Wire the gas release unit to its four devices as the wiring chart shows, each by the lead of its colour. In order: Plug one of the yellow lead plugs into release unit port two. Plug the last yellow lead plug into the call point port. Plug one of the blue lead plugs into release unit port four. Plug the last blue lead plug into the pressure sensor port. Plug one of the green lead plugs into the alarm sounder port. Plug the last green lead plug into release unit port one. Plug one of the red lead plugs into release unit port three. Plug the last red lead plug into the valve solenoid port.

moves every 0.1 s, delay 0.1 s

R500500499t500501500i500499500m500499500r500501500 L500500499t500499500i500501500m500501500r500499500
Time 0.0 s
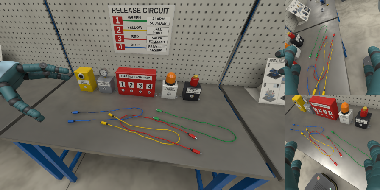C538 R589530315455564563589525538112t519434631i519566631m481566631r481434631e627552232 L440550314589546500481536408111t519566631i519434631m481434631r481566631e388588272 E512538

Rt500512500i500488500m500488500r500512500 Lt500488500i500512500m500512500r500488500
hold
Rt500511500i500489500m500489500r500511500 L500499498501500500500t500489500i500511500m500511500r500489500
R500499498t500510499i500490499m500490499r500510499 Lt500489500i500511500m500511500r500489500
Rt500511500i500490500m500490500r500510500 Lt500489500i500511500m500511500r500489500
Rt500511500i500489500m500489500r500511500 Lt500489500i500511500m500511500r500489500
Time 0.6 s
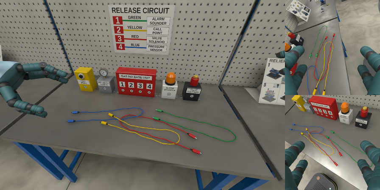C538 R589530315455564563589525538088t519448631i519553632m481553632r481447632e627552232 L440550314589546500481536409089t519552631i519447631m481447631r481553631e388588272 E512538

Rt500512500i500489500m500489500r500511500 Lt500489500i500511500m500511500r500489500
Rt500511500i500489500m500489500r500511500 L500500499t500489500i500511500m500511500r500489500
Rt500505500i500490500m500490500r500510500 Lt500496500i500510500m500510500r500490500
Rt500504500i500496500m500496500r500504500 Lt500495500i500504500m500504500r500496500
Rt500501500 Lt500499500
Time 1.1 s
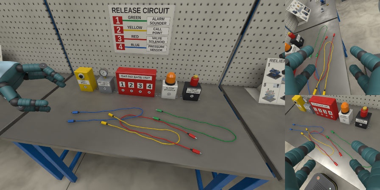C538 R589530315455564563589525538057t519465631i519538631m481538631r481462631e627552232 L440550314589546500481536409057t519536631i519463631m481463631r481537631e388588272 E512538

R500499498t500507499i500493499m500493499r500507499 L500499498t500493499i500507499m500507499r500493499
Rt500501500i500498500m500498500r500502500 Lt500499500i500502500m500502500r500498500
Rt500505499i500491499m500491499r500509499 Lt500494499i500509499m500509499r500491499
Rt500498500i500501500m500501500r500499500 Lt500502500i500499500m500499500r500501500
hold
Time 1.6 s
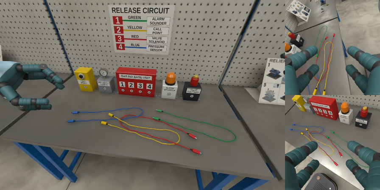C538 R589530315455564563589525538046t519469631i519531631m481531631r481469631e627552232 L440549314589546500481536409045t519531631i519469631m481469631r481531631e388588272 E512538

hold
hold
R500499498
R500494498e500494500 L500494498e500494500
R500485498e500486500 L500485498e500485500
R499476499e500477501 L499476498e499476500
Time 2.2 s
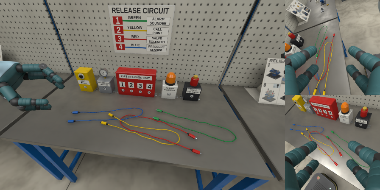C538 R589529315455564563589525538050t519467631i519533631m481533631r481467631e627552232 L440549314589546500481536409050t519533631i519467631m481467631r481533631e388588272 E512538

R499470499e499473503 L499470499e499470501
R499469499e500471502 L500469499e499469501
R500473499e500472499 L500474499e501473500
R500482499 L500483499
R500491498
